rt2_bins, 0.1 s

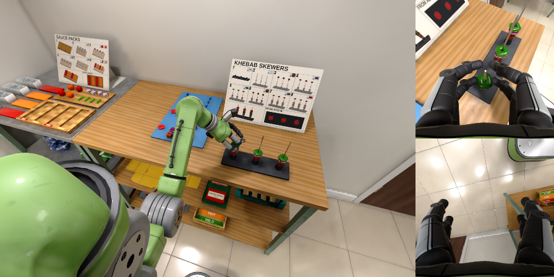R 369 -438 759, 0 0 -100, 0 100 0, 126, tips 18 -74 147, 18 74 147, -18 74 147, -18 -74 147. L 586 164 976, 45 -55 -70, -77 -64 0, 8, tips 18 14 145, 18 -11 144, -18 -21 146, -18 21 146. Base. Head 29 46. Camera 104 38 1488, 61 33 -72, 48 -88 0

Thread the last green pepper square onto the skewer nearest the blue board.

0 128 128 128 128 128 128 0 128 128 128 128 128 128 128 128 128 128 128 128 128 128 125 128 128 128 240 128 128 128 128 128 128 128 128 128 128 128 128 128 128 128 128 128
